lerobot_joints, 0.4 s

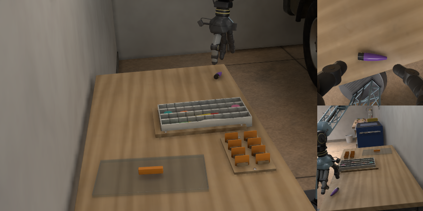R joints 29 82 -54 118 -75 -62 169, 226 -503 90, 15 2 -99, -74 -66 -12, 87, tips 0 -56 176, 30 123 158, 0 54 178, -30 122 159. Torso joints 806. Camera 1319 1208 723, -39 -84 -38, -89 45 -7
{"j1.pos": 29.3, "j2.pos": 82.4, "j3.pos": -53.9, "j4.pos": 117.6, "j5.pos": -75.2, "j6.pos": -62.4, "j7.pos": 168.9, "grip.pos": 57, "thumb_x.pos": 0.0, "thumb_y.pos": -56.1, "thumb_z.pos": 175.6, "index_x.pos": 30.3, "index_y.pos": 123.1, "index_z.pos": 158.4, "middle_x.pos": 0.0, "middle_y.pos": 54.1, "middle_z.pos": 177.6, "ring_x.pos": -30.3, "ring_y.pos": 122.5, "ring_z.pos": 159.0, "t1.pos": 806.4}

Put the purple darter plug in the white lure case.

{"j1.pos": 30.7, "j2.pos": 86.9, "j3.pos": -50.5, "j4.pos": 114.1, "j5.pos": -70.5, "j6.pos": -60.7, "j7.pos": 167.6, "grip.pos": 58, "thumb_x.pos": 0.0, "thumb_y.pos": -57.2, "thumb_z.pos": 175.5, "index_x.pos": 30.3, "index_y.pos": 124.6, "index_z.pos": 156.9, "middle_x.pos": 0.0, "middle_y.pos": 54.4, "middle_z.pos": 177.6, "ring_x.pos": -30.3, "ring_y.pos": 125.6, "ring_z.pos": 155.9, "t1.pos": 807.3}
